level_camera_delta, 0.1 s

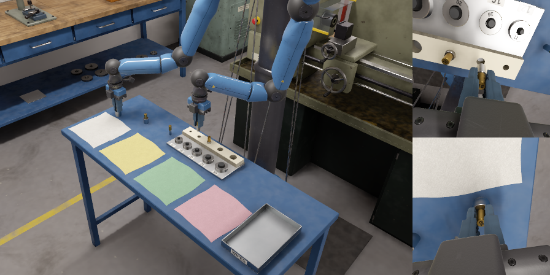R -403 1101 1713, 0 100 0, -76 0 65, 13. L -6 1034 1501, 0 100 0, -76 0 65, 13. Base. Camera 1141, 2 59 80, 100 -3 0

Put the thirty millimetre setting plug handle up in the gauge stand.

R500501500500500500487 L502512502500500500487 B500500500
